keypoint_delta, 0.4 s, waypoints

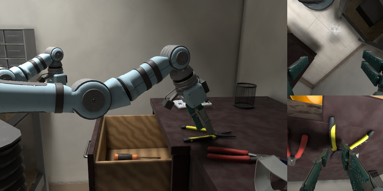R 183 270 695, 45 87 19, -26 -7 96, 32. L -387 336 1101, 0 100 0, -77 0 64, 120. Camera 554, 0 25 97, 100 -1 0

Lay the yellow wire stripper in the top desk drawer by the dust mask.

R505499499493503499491503498 L500500500
